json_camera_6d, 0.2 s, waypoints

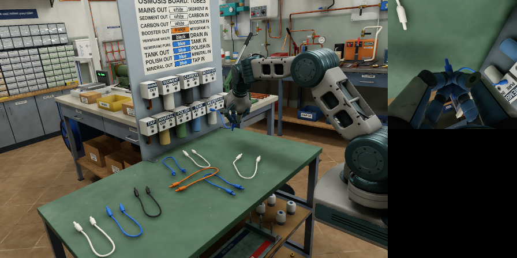R 174 -43 1204, -1 61 80, -14 -79 60, 2, tips 0 -9 160, 9 0 161, 0 12 158, -12 0 157. Base. Camera 538, -8 -94 -34
{"arm": {"position": [0.174, -0.043, 1.204], "rotation": [-0.990, 0.104, -0.092, -0.138, -0.789, 0.599], "gripper": 0.002, "thumb": [0.000, -0.009, 0.160], "index": [0.009, 0.000, 0.161], "middle": [0.000, 0.012, 0.158], "ring": [-0.012, 0.000, 0.157]}, "base": [0.000, 0.000, 0.000]}

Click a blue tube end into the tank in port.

{"arm": {"position": [0.169, -0.051, 1.211], "rotation": [-0.983, -0.181, 0.007, 0.155, -0.821, 0.549], "gripper": 0.000, "thumb": [0.000, 0.005, 0.152], "index": [-0.013, 0.000, 0.149], "middle": [0.000, -0.004, 0.149], "ring": [0.002, 0.000, 0.150]}, "base": [0.000, 0.000, 0.000]}
